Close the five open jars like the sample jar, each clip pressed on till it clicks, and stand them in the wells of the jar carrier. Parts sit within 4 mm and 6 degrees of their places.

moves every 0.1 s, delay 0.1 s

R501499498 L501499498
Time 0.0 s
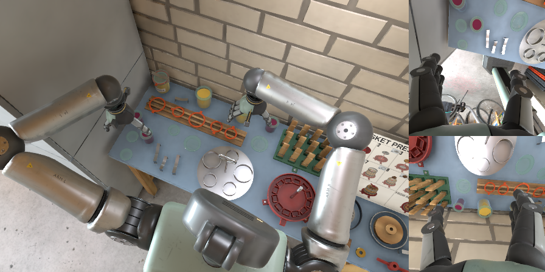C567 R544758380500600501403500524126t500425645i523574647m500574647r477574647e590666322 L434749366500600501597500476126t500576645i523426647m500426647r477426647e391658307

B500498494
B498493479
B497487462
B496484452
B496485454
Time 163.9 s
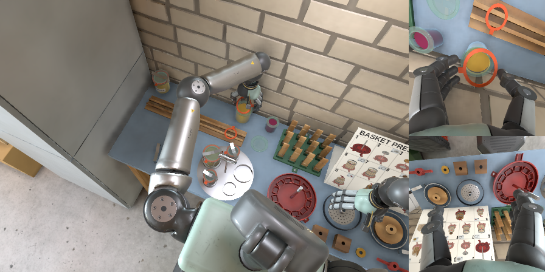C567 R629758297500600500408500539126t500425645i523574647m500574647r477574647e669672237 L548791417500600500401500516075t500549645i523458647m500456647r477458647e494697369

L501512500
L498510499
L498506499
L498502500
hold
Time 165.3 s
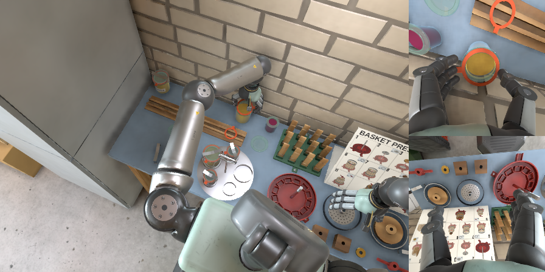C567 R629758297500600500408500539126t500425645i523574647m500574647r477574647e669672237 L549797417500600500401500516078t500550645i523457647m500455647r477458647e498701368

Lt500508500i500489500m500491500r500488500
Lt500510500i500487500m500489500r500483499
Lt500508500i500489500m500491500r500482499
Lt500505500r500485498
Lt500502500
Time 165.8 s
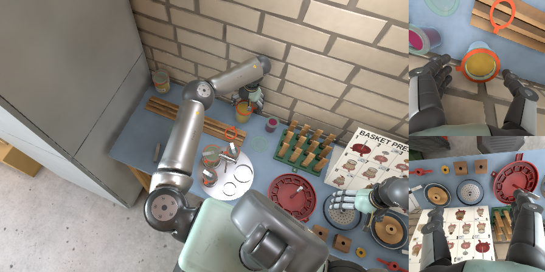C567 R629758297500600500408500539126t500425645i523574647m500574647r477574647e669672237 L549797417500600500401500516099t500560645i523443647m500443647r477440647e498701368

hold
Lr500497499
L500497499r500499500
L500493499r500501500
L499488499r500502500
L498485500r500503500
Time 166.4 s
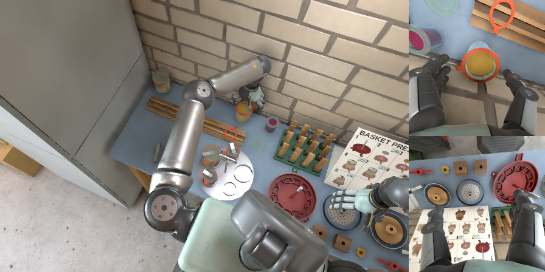C567 R629758297500600500408500539126t500425645i523574647m500574647r477574647e669672237 L549796417500600500401500516101t500560645i523442647m500442647r477435646e498700368

L499488500
L499493499r500502500
Lr500502500
hold
Lr500502500
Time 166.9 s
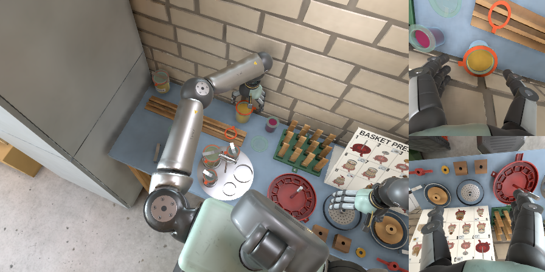C567 R629758297500600500408500539126t500425645i523574647m500574647r477574647e669672237 L549791417500600500401500516102t500561645i523442647m500442647r477440646e497698368

L500500496t500497500i500503500m500503500r500504500
L502500490t500499500i500500499m500500499r500502500
L505500482500502500500t500499500i500500499m500500499
L508500476500507500500t500499500i500499500m500499500r500501500
L509501474500513500500i500502500m500502500r500503500
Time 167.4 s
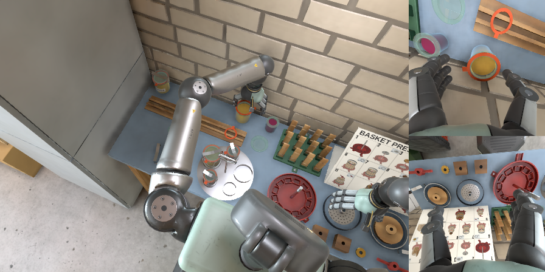C567 R629758297500600500408500539126t500425645i523574647m500574647r477574647e669672237 L551791412500600500402500519100t500560645i523442646m500442646r477442646e496697368

L508501475500516500500t500499500i500502500r500502500
L507501478500517500500i500502500e500495499
L506501480499517500500t500499500i500501500e504493498
L506500482499517500500i500502500m500501500r500501500e503497499
L506500483500518499500e504497499
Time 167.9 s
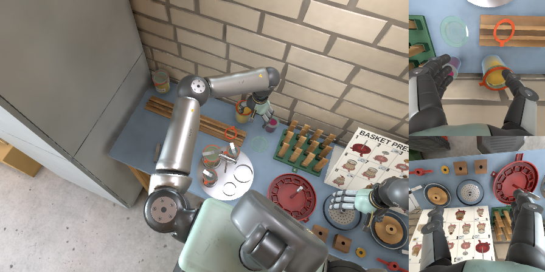C567 R629758297500600500408500539126t500425645i523574647m500574647r477574647e669673237 L556792401500600500412500547097t500559645i523444646m500444646r477444646e494695368

L505502483500518499500i500501500
L504503484500517500500t500498500
L504503485500517500500
L505504484499518500500
L505505484499518500500
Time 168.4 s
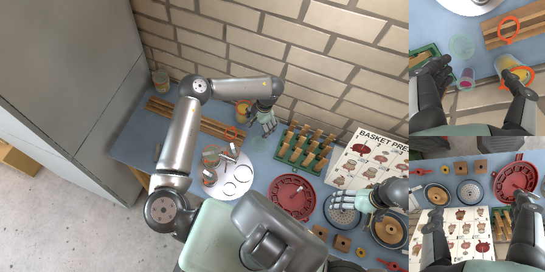C567 R629758297500600500408500539126t500425645i523574647m500574647r477574647e669672237 L560794392500600500432500574095t500557645i523445646m500445646r477445646e495693368

L504507485500517500500
L504509486500517500500
L504512486500518499500
L503515488500517499500
L502518490500517500500
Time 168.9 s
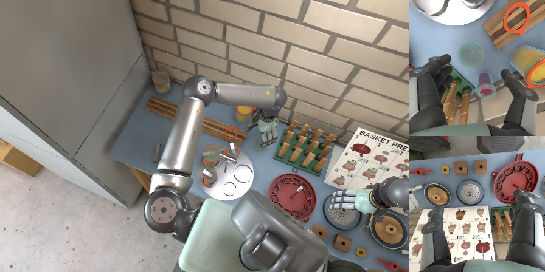C567 R629758297500600500408500539126t500425645i523574647m500574647r477574647e669672237 L563798385500600500457500590095t500557645i523445646m500445646r477445646e498694367

L502519493500515500500
L500517496500512500500
L499512498500507500500
hold
hold
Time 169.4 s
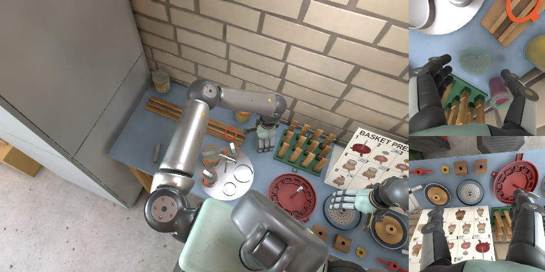C567 R629758297500600500408500539126t500425645i523574647m500574647r477574647e669672237 L564808382500600500481500598095t500557645i523445646m500445646r477445646e502698367

L498499500500500499500
hold
hold
L500508497500505500500
L501516496500509500500
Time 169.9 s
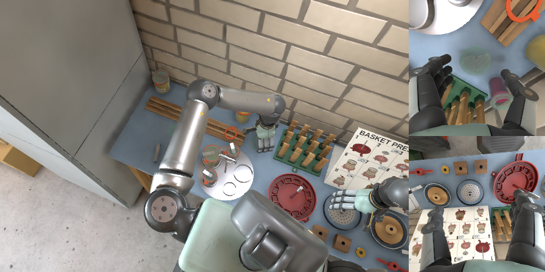C567 R629758297500600500408500539126t500425645i523574647m500574647r477574647e669672237 L564808382500600500482500598095t500557645i523445646m500445646r477445646e501698367

L501520497500507500500e511511497
L500520499e508512498
L498516499e506510498
L498511500e504508499
L499504500
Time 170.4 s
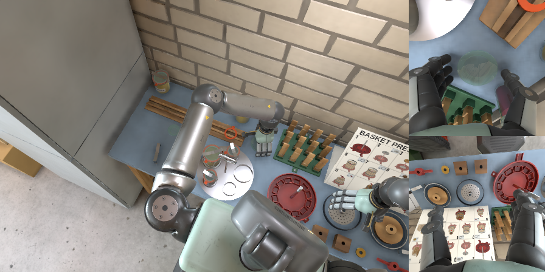C567 R629758297500600500408500539126t500425645i523574647m500574647r477574647e669673237 L565818382500600500490500599094t500557645i523445646m500445646r477445646e505703367

hold
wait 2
Lt500497500i500504500m500505500r500505500
Lt500493500i500508500m500508500r500508500
Lt500490500i500511500m500511500r500511500
Lt500490500i500512500m500511500r500512500
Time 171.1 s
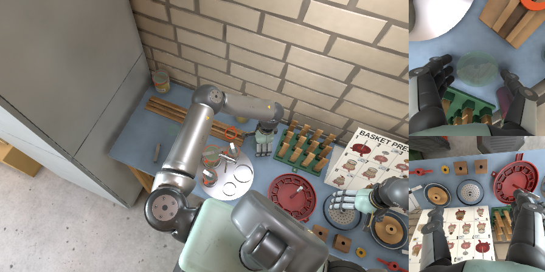C567 R629758297500600500408500539126t500425645i523574647m500574647r477574647e669672237 L565819382500600500490500599089t500555645i523448646m500448646r477448646e505704366

Lt500492500i500512501m500512501r500512501
Lt500501500i500506500m500500501r500506500
Lt500506500i500505500r500505500
Lt500497500i500501500m500503500r500501500
Lt500488500i500504500m500508500r500504500
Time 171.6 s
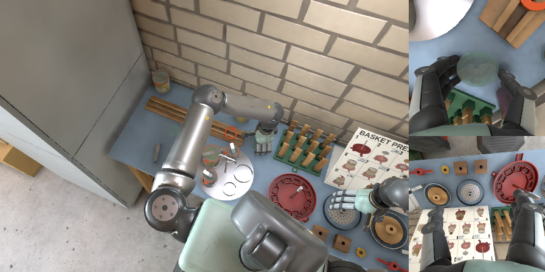C567 R629758297500600500408500539126t500425645i523574647m500574647r477574647e669672237 L565819381500600500490500599078t500550645i523460647m500454647r477461646e505704366

Lt500482499i500507499m500510499r500506499
Li500508499
Lt500482499i500512499m500513499r500510499
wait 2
L499495499r500508499
L499489500
L498478501500499500500
L498468501500497500500
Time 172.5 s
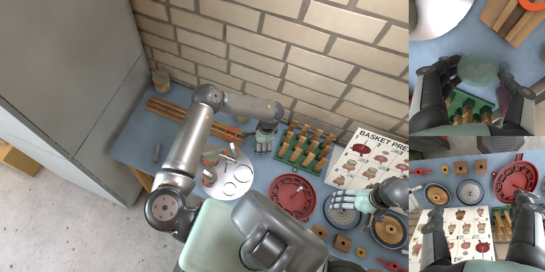C567 R629758297500600500408500539126t500425645i523574647m500574647r477574647e669672237 L565817382500600500490500599074t500548645i523462647m500457647r477464646e505703367

L496459506500495500500
L492454514500492500500
L488456524500490500500
L482465534500488500500
L479475541500488500500
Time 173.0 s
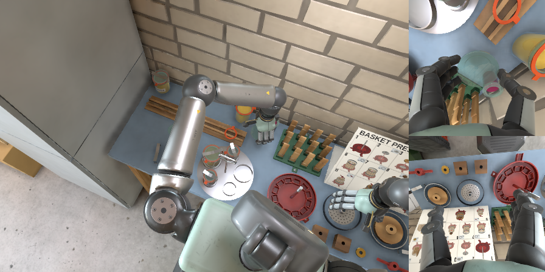C567 R629758297500600500408500539126t500425645i523574647m500574647r477574647e669672237 L562797388500600500478500598074t500548645i523462647m500457647r477464646e498691367

L477484545500488500500
L478491543500490500500e502501500
L480494538500492500500e507501499
L485495530501495500500
L488496522501497500500
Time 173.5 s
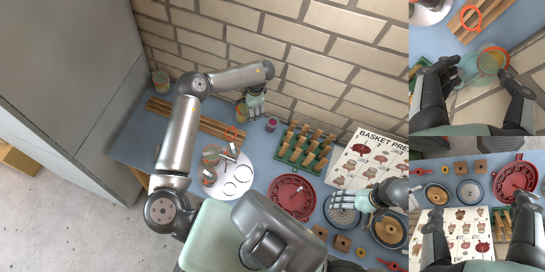C567 R629758297500600500408500539126t500425645i523574647m500574647r477574647e669673237 L551789408500600499461501592074t500548645i523462647m500457647r477464646e495689367

L492498512501498500500
L496499504
hold
L499499499
hold
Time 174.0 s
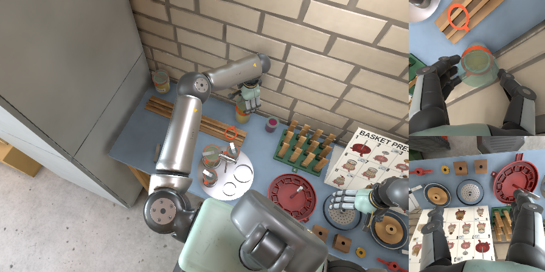C567 R629758297500600500408500539126t500425645i523574647m500574647r477574647e669673237 L547788416500600500457500590074t500548645i523462647m500457647r477464646e495690367

L500501499
L500506498
L500511498
L499513499
L499514499
L499513499
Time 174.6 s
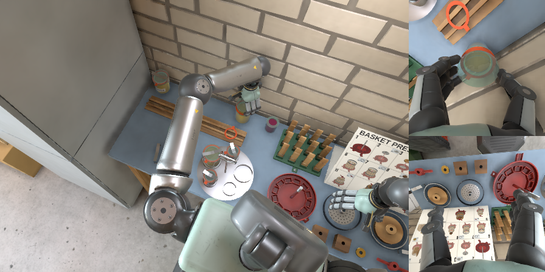C567 R629758297500600500408500539126t500425645i523574647m500574647r477574647e669673237 L548793416500600500457500590074t500548645i523462647m500457647r477464646e496693368

L499510499e506512500
L498506499e504512500
L498503499500500500500e503509500
L498501500e503505500
L497501500
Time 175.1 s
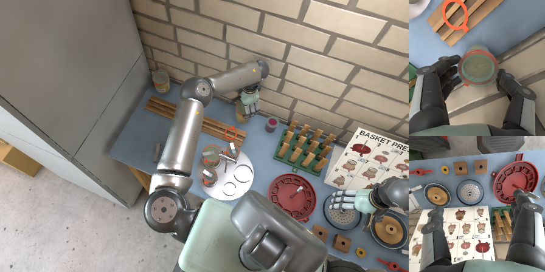C567 R629758297500600500408500539126t500425645i523574647m500574647r477574647e669673237 L548798416500600500457500590074t500548645i523462647m500457647r477464646e497697368

L497501498
L497500497
L498500497
L500501497
L501501497
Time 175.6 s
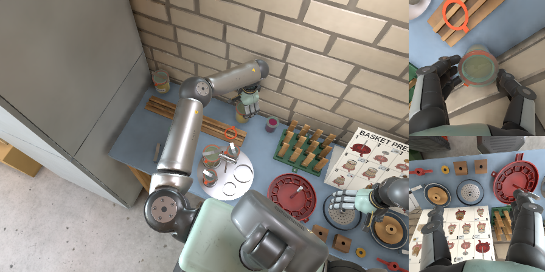C567 R629758297500600500408500539126t500425645i523574647m500574647r477574647e669673237 L547798416500600500457500590074t500548645i523463647m500457647r477464646e496697368

L501500498
L501500500
L500501501
L499500501
hold
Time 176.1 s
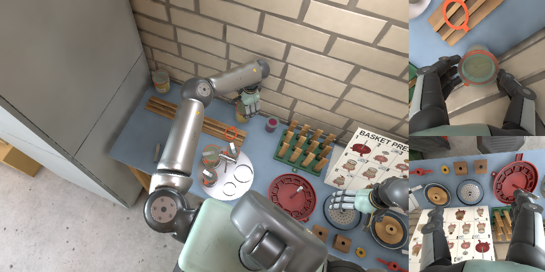C567 R629758297500600500408500539126t500425645i523574647m500574647r477574647e669673237 L548798416500600500457500590074t500549645i523463647m500457647r477464646e497698368

L498500500
L498500499
hold
hold
L498501499t500491500i500505500m500506500r500504500
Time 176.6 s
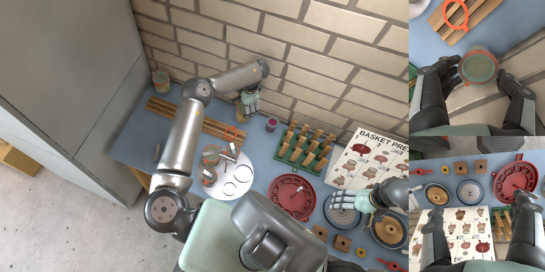C567 R629758297500600500408500539126t500425645i523574647m500574647r477574647e669673237 L548798416500600500457500590074t500549645i523463647m500457647r477464646e497698368

Lt500501500i500501500m500501500r500501500
Li500499500m500499500r500499500
hold
Lt500501500i500499500m500499500r500499500
Li500499500m500499500r500498500
Lt500505500i500495500m500495500r500494500
Lt500509500i500486500m500491500r500486500
Li500486500r500485500
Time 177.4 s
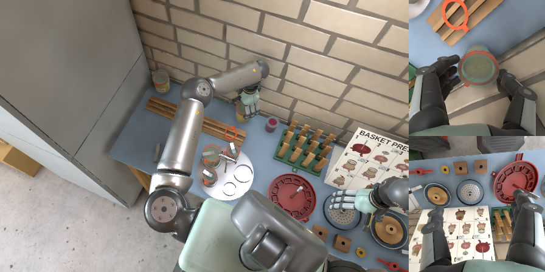C567 R629758297500600500408500539126t500425645i523574647m500574647r477574647e669673237 L548798416500600500457500590080t500552645i523460647m500454647r477461646e497698368

Lt500504500r500489500
Lt500499500r500495500
hold
L499495499t500497500
L499488499
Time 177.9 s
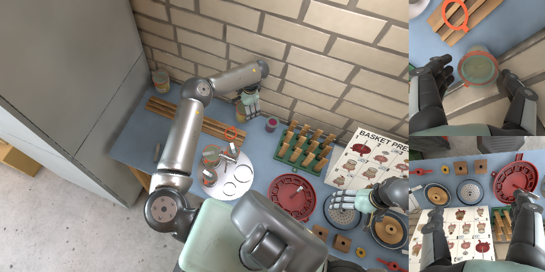C567 R629758297500600500408500539126t500425645i523574647m500574647r477574647e669673237 L548798416500600500457500590093t500557645i523446647m500446647r477447647e497698368

L492485496
L480487490500501500500
L467493485500503500500
L457498481499505500500
L453503479499506500500
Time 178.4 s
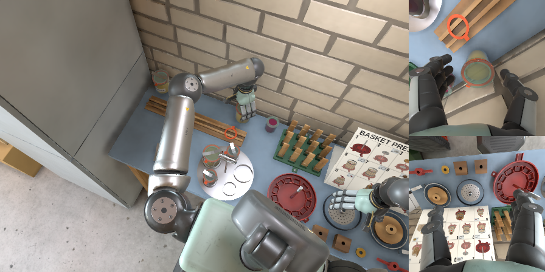C567 R629758297500600500408500539126t500425645i523574647m500574647r477574647e669673237 L540793412500600501458499591091t500555645i523446647m500446647r477447647e486693369

L451506478500507500500
L452507478500508500500
L452506478499509500500e455498492
L451507477499509500500
L452507478499509500500e453509487
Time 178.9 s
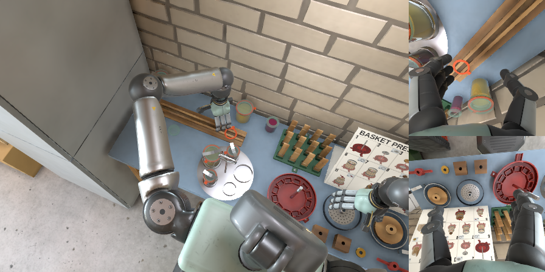C567 R629758297500600500408500539126t500425645i523574647m500574647r477574647e669673237 L515796400500600500472500596091t500555645i523446647m500446647r477447647e458691366

L452507478500509500500e454511484
L452506478500509500500e456509481
L453506478499510500500e457508478
L453507478499510500500e458515475
L453507478500509500500e458517471
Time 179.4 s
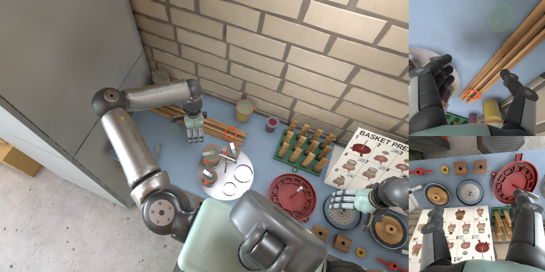C567 R628758297500600500408500539126t500425645i523574647m500574647r477574647e669673237 L489800388500600500489500599091t500555645i523446647m500446647r477447647e432695355

L452507478500508500500
L452506478500508500500
L454507478500507500500
L457506479500506501500
L463505482500505501500
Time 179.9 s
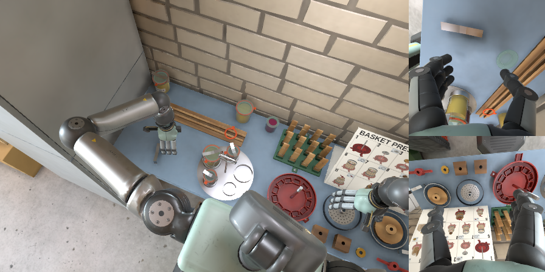C567 R628757297500600500408500539126t500425645i523574647m500574647r477574647e669673237 L466804377501600500504500600091t500555645i523446647m500446647r477447647e410704335

L471504486500503501500
L479503490500502500500
L487501493
hold
hold
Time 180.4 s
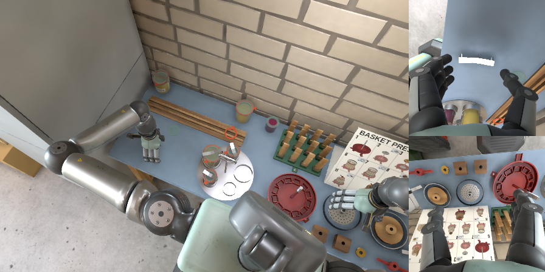C567 R628758297500600500408500539126t500425645i523574647m500574647r477574647e669673237 L450806369501600500511500599091t500555645i523446647m500446647r477447647e401710320

hold
hold
hold
L501499499
hold
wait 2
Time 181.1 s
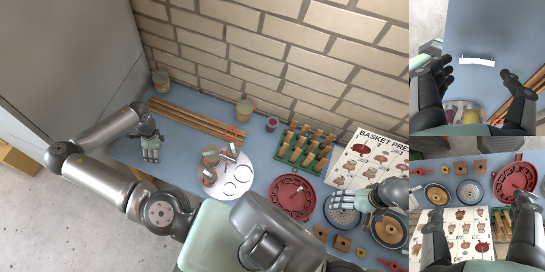C567 R628758297500600500408500539126t500425645i523574647m500574647r477574647e669673237 L450806369500600500511500599091t500555645i523446647m500446647r477447647e401710320

L499507499500502500500t500504500i500496500m500496500r500496500
L499516499500503500500r500495500
L499520499t500504500r500496500
L499520499500501500500
L500516499
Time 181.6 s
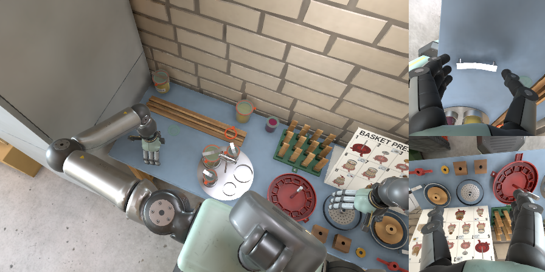C567 R628758297500600500408500539126t500425645i523574647m500574647r477574647e669673237 L449812369500600500513500599098t500558645i523443647m500443647r477443647e402709323

L500511499
hold
hold
L500499499
hold
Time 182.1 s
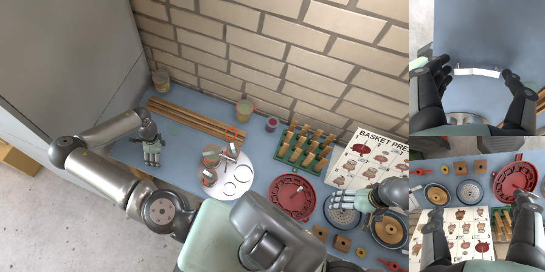C567 R628758297500600500408500539126t500425645i523574647m500574647r477574647e669673237 L449818369500600499514500599099t500559645i523443647m500443647r477442647e403709325

Lt500497500i500501500m500501500r500501500
Lt500494500i500504500m500504500r500505500
Lt500491500i500507500m500508500r500508500
Lt500490500i500510500m500510500r500511500
Lt500501500i500499500m500499500r500500501
Lt500498500i500501500m500501500r500501500
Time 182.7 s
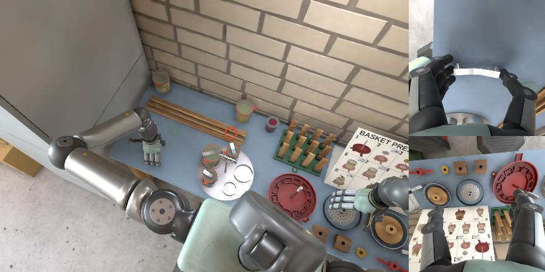C567 R628758297500600500408500539126t500425645i523574647m500574647r477574647e669673237 L449818369500600500514500599083t500551645i523450647m500450647r477451647e403709325

Lt500494500i500501500m500502500r500502500
Lt500489500i500505500m500505500r500505500
Lt500489500i500506500m500506500r500506500
Li500506500m500508500r500505500
Lm500510500r500504500
Lt500492500i500504500m500511500r500504500
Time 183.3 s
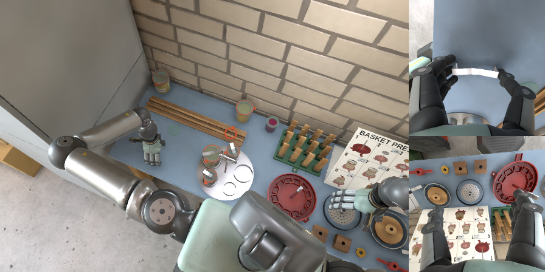C567 R628758297500600500408500539126t500425645i523574647m500574647r477574647e669673237 L449818369500600500514500599081t500547645i523453647m500448647r477454647e403709325

L500498499m500512500
L500492499t500490499i500503500m500513500r500503500
L502485500i500503500r500503500
L512481504500499500500t500491499m500511500
L524480509500497501500t500494500i500500499m500510500r500500499
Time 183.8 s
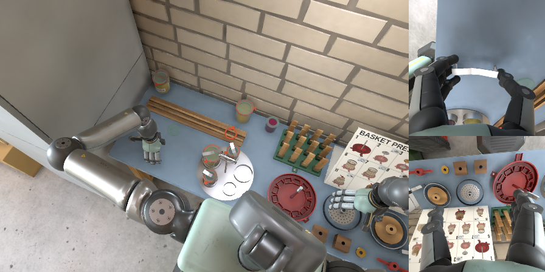C567 R628758297500600500408500539126t500425645i523574647m500574647r477574647e669673237 L450815369500600500514500599080t500546645i523458647m500449647r477459647e403709323

Re500500501 L536481515500496501500t500496500i500498500m500509500r500498500e520492532
L543484519500494500500t500498500i500497500m500509500r500497500
L547487519500493500500t500498500i500497500m500508500r500497500
L548487521500492500500t500498500
L547488520500492500500t500498500i500498500m500507500r500498500
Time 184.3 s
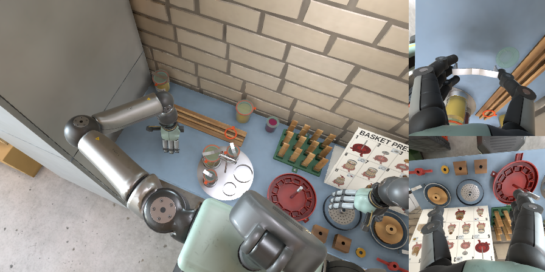C567 R628758297500600500408500539126t500425645i523574647m500574647r477574647e669673237 L471805380500600500503500600081t500548645i523457647m500449646r477458647e414705340

L546488520500491500500
L547488520500490500500t500496500m500508500r500500499
L547488520501490500500t500494500i500501500r500501500e543492527
L548487521501491500500t500493500i500502500m500509501r500502500e546490525
L548487521500490499500e547487521
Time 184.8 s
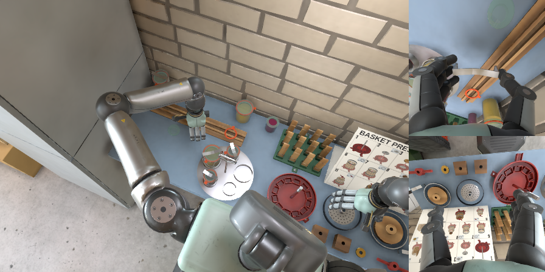C567 R628758297500600500408500539126t500425645i523574647m500574647r477574647e669673237 L496799392499600500485500599081t500549645i523456647m500450646r477457646e435701357

L548488520500490499500t500494500i500501500m500509500e549486518
L547487520501490500500m500508500
L547487521501491500500t500495500r500499500
L546489520500492500500t500496500i500499500m500507500
L547489520500492500500e557494506
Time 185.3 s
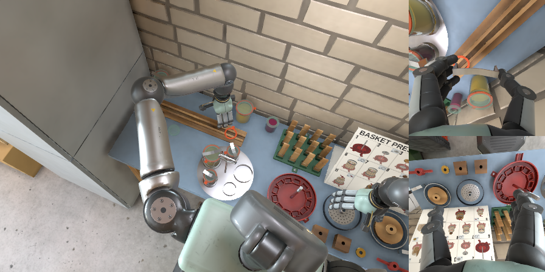C567 R629758297500600500408500539126t500425645i523574647m500574647r477574647e669673237 L520793403500600500469500595081t500548645i523457647m500450647r477458647e461696367

L545489520501493500500t500497500r500499500e557489501
L541488518501494500500
L534490515501496500500t500496500
L525493511501497499500t500495500
L516495507m500508500
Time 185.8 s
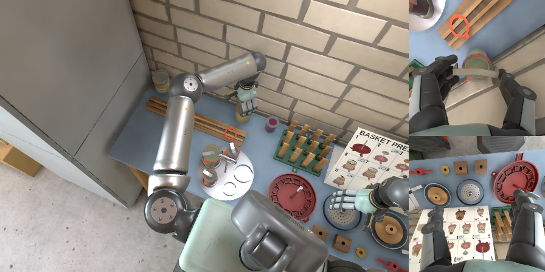C567 R629758297500600500408500539126t500425645i523574647m500574647r477574647e669673237 L545787415500600500458500591081t500549645i523456647m500450647r477457647e489693369

L507497503
hold
Lm500507500
L498500499500500500500
hold
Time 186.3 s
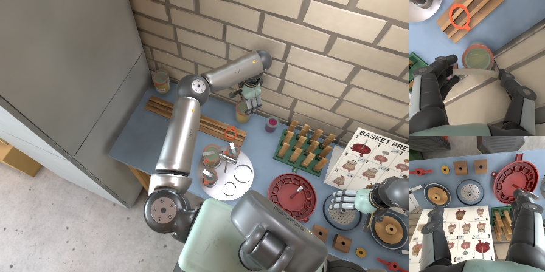C567 R629758297500600500408500539126t500425645i523574647m500574647r477574647e669673237 L548787416500600500457500590081t500549645i523456647m500450646r477457647e494694368

hold
L498499499
L497499499
hold
hold
hold
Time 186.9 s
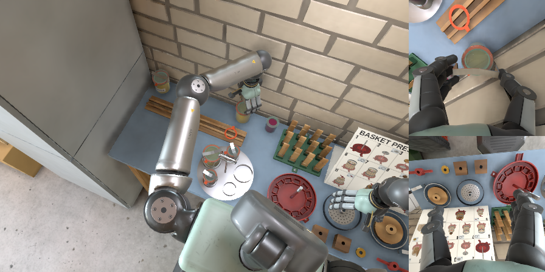C567 R629758297500600500408500539126t500425645i523574647m500574647r477574647e669673237 L547787416500600500457500590081t500549645i523456647m500450646r477457647e494694368

L498506500
L498513501
L498518500
L499517500
L499514500
